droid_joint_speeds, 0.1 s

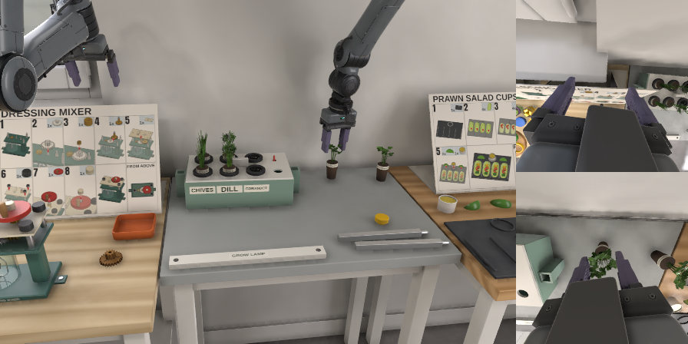R joints 57 49 -110 71 -34 -7 93, 432 -397 113, 10 4 -99, 33 -94 0, 48. L joints -21 6 -6 132 35 -91 -26, 356 271 332, 34 0 -94, 0 -100 0, 94. Torso joints 707. Base. Camera -758 -154 617, 89 -1 -45, 0 -100 1

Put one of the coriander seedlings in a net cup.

[0.39, 0.20, -0.19, 0.61, -0.20, -0.18, 0.13, 0.51, -0.01, -0.07, 0.04, -0.05, 0.00, 0.06, -0.08, 0.00, 0.019, 0.000, 0.000, 0.00]
